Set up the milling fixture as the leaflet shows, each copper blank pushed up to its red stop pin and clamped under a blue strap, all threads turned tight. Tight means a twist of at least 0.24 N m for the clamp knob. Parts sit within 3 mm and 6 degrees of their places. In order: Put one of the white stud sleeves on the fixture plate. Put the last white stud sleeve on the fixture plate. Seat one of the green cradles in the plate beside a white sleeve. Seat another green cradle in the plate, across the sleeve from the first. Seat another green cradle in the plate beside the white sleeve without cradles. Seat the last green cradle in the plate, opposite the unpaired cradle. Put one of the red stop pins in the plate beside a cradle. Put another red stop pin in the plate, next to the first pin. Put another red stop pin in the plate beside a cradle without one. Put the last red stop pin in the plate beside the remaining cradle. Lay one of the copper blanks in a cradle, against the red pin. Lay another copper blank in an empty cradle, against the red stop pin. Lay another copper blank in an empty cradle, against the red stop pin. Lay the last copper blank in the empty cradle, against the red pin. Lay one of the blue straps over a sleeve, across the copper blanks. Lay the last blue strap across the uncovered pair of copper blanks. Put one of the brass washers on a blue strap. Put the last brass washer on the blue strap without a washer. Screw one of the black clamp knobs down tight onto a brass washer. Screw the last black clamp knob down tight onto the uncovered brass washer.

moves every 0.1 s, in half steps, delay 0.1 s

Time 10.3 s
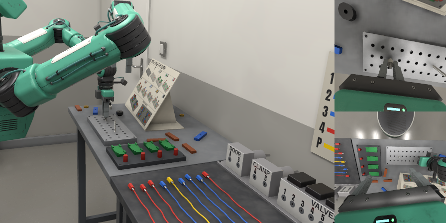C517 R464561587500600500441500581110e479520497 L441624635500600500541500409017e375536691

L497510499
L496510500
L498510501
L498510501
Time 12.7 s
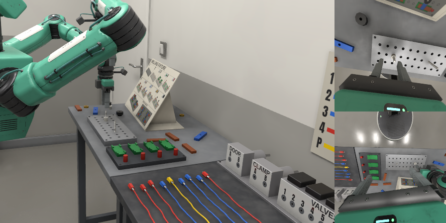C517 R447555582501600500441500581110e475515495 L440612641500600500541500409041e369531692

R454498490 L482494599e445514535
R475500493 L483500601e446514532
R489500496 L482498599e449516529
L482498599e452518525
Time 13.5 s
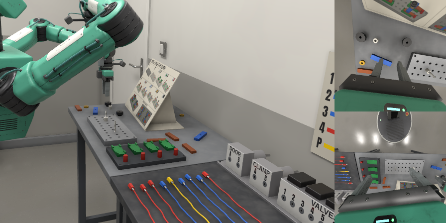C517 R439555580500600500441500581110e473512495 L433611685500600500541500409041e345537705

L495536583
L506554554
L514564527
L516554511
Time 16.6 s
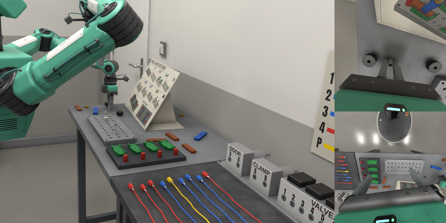C517 R440555580500600500441500581110e473512495 L437632701500600500541500409017e347549708

L499420494e497466493
L500412485e500460489
L507416462e507462486
L512430438e519466483
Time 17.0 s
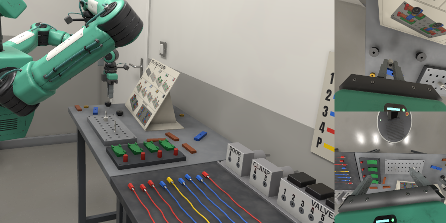C517 R439555580500600500441500581110e473512495 L437614697500600500541500409017e346541706

R499498498 L518456416e531474482
L518482402e541480480
L519494398e547484477
L519498398500500500500e549488477
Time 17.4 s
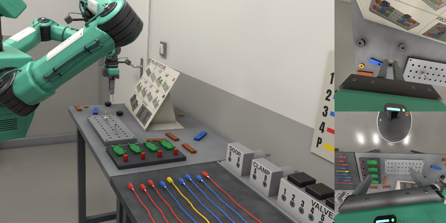C517 R439555580500600500441500581110e473512495 L441608680500600500541500409017e351536703

L518498396e552488473
L518500396e554488470
L519498398e555490467
L519498400e558490462
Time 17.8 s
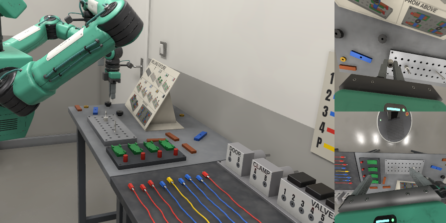C517 R439555580500600500441500581110e473512495 L446608655500600501541501409017e365532695

L517498399e559490459
L517498399e559490455
L519498398e560494452
L519498398e560496448
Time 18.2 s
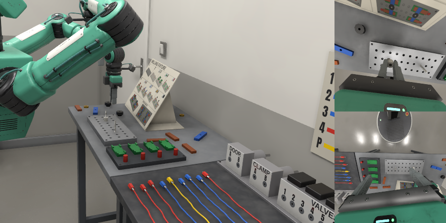C517 R440555580500600500441500581110e473512495 L450608635500600501541501409017e375530688

L518498401e558496444
L518498401e555496441
L517500405e554500439
L514504413e548504444
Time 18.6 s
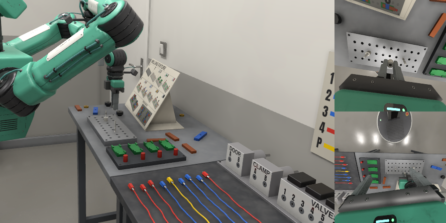C517 R440555580500600500441500581110e473512495 L455608613499600500541501409017e387528675

L509512435
L505522461
L501526482
L498522496
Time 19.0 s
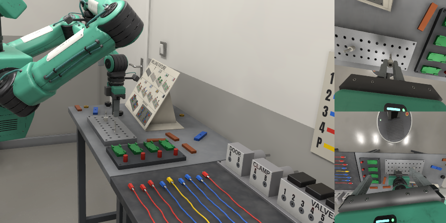C517 R440555580500600500441500581110e473512495 L457612600499600500541501409017e396529666

L496512502
hold
hold
hold
hold
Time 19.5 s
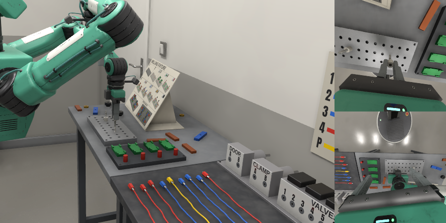C517 R440555580500600500441500581110e473512495 L457615600500600500541500409017e397531665

hold
L497498503
hold
L496498502
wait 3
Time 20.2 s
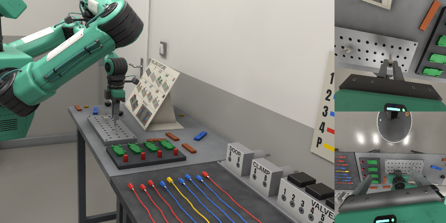C517 R440555580500600500441500581110e473512495 L457615601500600500541500409017e397531666

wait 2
L496500502
L496504500
L497508499
L497510499
L497510499
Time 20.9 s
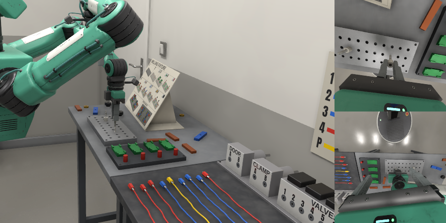C517 R440555580500600500441500581110e473512495 L457617601500600500541500409017e397532666

L496510502
L496510502
L498508501
L498508501
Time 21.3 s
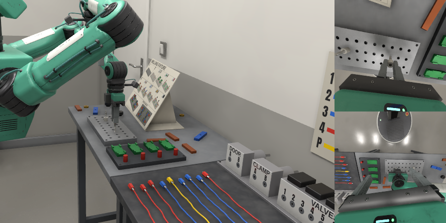C517 R440555580500600500441500581110e473512495 L457619601500600500541500409017e398533666

L496510502
L496510502e503500497
L498508501e503500497
L498508501
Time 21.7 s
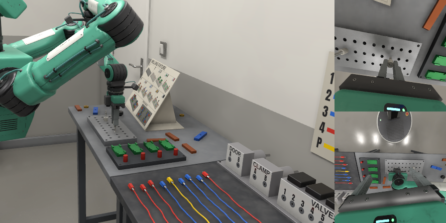C517 R440555580500600500441500581110e473512495 L457621601500600500541500409017e398534665

L498510501
L498510501
L498510501
L496510502
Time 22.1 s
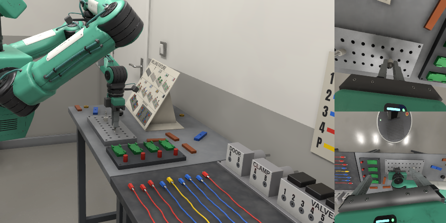C517 R440555580500600500441500581110e473512495 L457624601500600500541500409017e399535665

L496510502
L498508501
L498508501
L498510501
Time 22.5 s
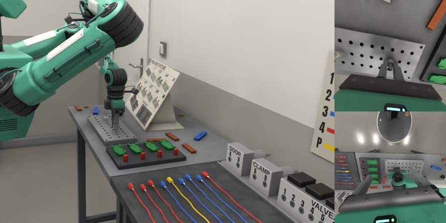C517 R440555580500600500441500581110e473512495 L457626601499600500541500409017e400536665

L498510501
L498508501
L498510501
L498508501
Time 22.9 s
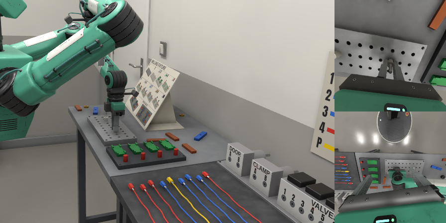C517 R440555580500600500441500581110e473512495 L457628601500600500541500409017e400538665

L498498501
hold
hold
hold
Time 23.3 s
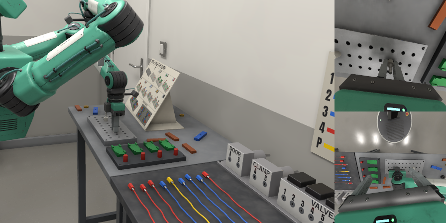C517 R440555580500600500441500581110e473512495 L457628601500600500541500409017e400538665

hold
hold
L496498502500500500513
hold
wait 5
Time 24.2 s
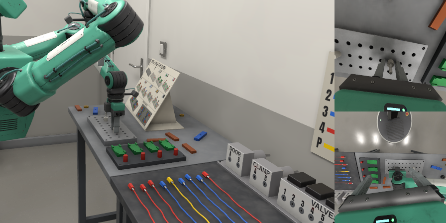C517 R440555580500600500441500581110e473512495 L457628601499600500541500409030e400538665

hold
L497498499
hold
L497498499
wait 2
L498472501
L496444502
L496432500
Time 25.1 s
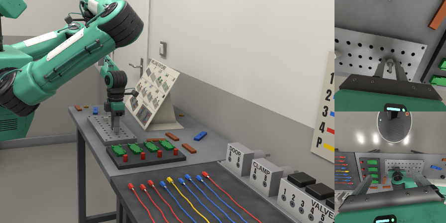C517 R440555580500600500441500581110e473512495 L457624601499600500541500409030e399535666

L493432503e482466504
L484428522
R499502498500500500488 L471430543499500498500
R510522493500502500500 L455452566
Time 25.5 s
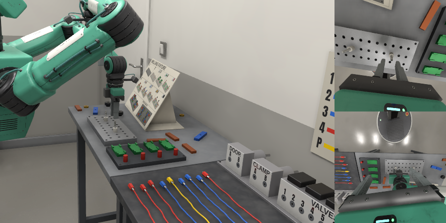C517 R440555580500600500441500581109e473512495 L455609604500600500541500409030e391527670

R526542484500506500500 L442478582e432486565
R539560474500508500500 L440492587e428492564
R547572468499508498500 L440496587e426502565
R551576467499508498500 L440498587e421508565
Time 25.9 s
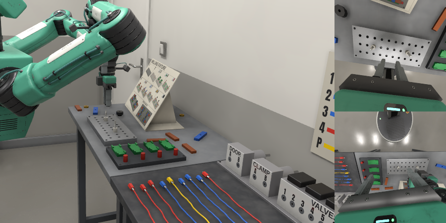C517 R447566576500600500445500584098e477521487 L443605621501600500541499409030e375525685

R549576468500508500500 L438500588e419510559
R549576468500508500500 L439500586e418512553
R549576468499508498500 L443500579e422514547
R549576468499508498500 L454500564e435510535
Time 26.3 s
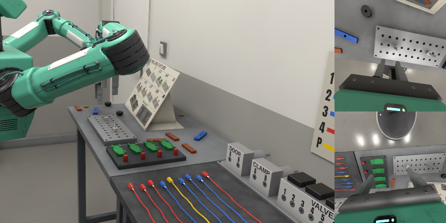C517 R458583568500600500450500587098e480533477 L430605640501600500541499409030e356527697

R552576469502508499500 L466500548
R551578467502508499500 L481498526
R551578467499508498500e498544466
R549578472499508498500e498536475
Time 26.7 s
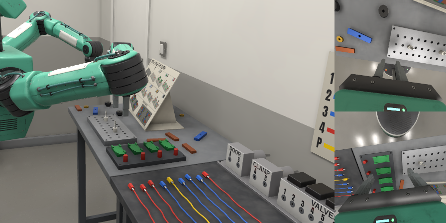C517 R470601561500600500456500590098e480545468 L424605649501600500541499409030e349529700

R545578478e500536480
R536576488500502500500e505532496
R530568498
R521550504
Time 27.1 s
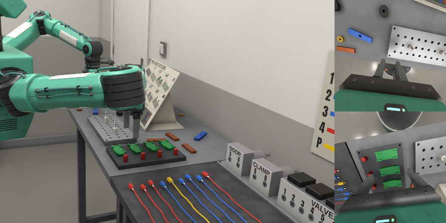C517 R480618558499600500458500591098e480552466 L424605649500600500541500409030e349529700

R515532504
R505514502
hold
hold
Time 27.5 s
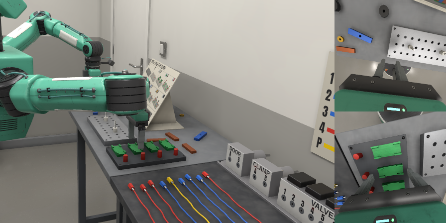C517 R483625558500600500458500591098e481554467 L424605649500600500541500409030e349528700

hold
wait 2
R496498502
R496496502
hold
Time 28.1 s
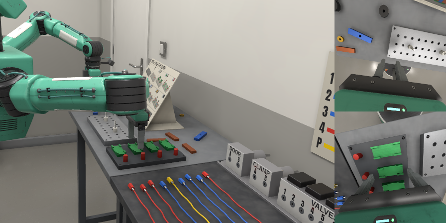C517 R482624558500600500458500591098e481553467 L424605649500600500541500409030e349528700

hold
hold
R497512499
R497524499
R497528499
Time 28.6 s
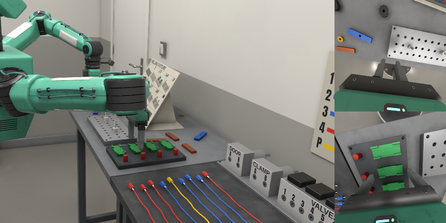C517 R482625558500600500458500591098e481554467 L424605649500600500541500409030e349528700

R497524499
R496514500
hold
hold
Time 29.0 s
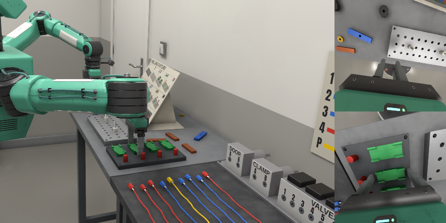C517 R482631558500600500458500591098e482556468 L424605649500600500541500409030e349528700

R497498499500500500470
hold
hold
hold
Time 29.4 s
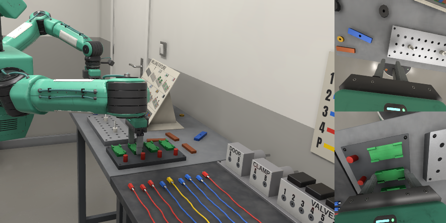C517 R482631558500600500458500591079e482556468 L424605649500600500541500409030e349528700

R498498501
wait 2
R498472501
R498444501e496478500
R494424507e496468506
R488418518e501466517
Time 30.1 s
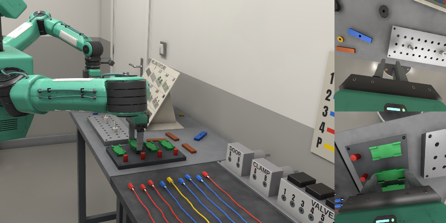C517 R482623559500600500458500591079e481552467 L424605649500600500541500409030e349528700

R482426543e512462543
R474442566e522458569
R466468582e526462589
R463486590e525470598
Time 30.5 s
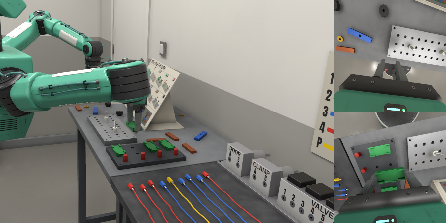C517 R479610567500600500458500591079e483545475 L424605649500600500541500409030e349528700

R462496593e521474604
R461498591
R461502591502500499500
R464508588
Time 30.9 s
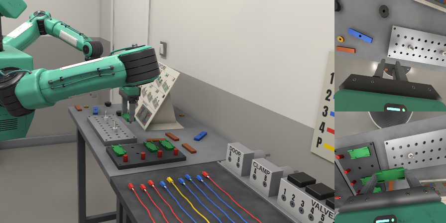C517 R470609590500600499459501591079e488538503 L424605649500600500541500409030e349528700

R470526572e505502585
R479542551e503510566
R489550525
R496548506
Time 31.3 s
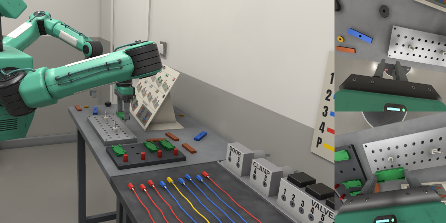C517 R465616604500600499459501591079e489540518 L424605649500600500541500409030e349528700

R499538498
R499524498
R499512498
hold
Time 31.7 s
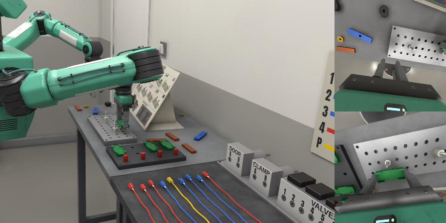C517 R465623604500600500459500591079e490543519 L424605649500600500541500409030e349528700

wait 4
R499498498
hold
R498498496
hold
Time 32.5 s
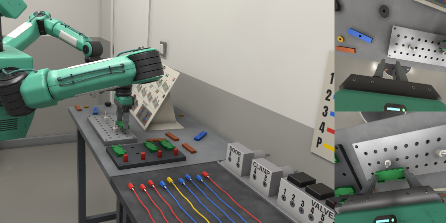C517 R465624604500600500459500591079e490544518 L424605649500600500541500409030e349528700

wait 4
R500500500
R500504500
R501508497
R501510497
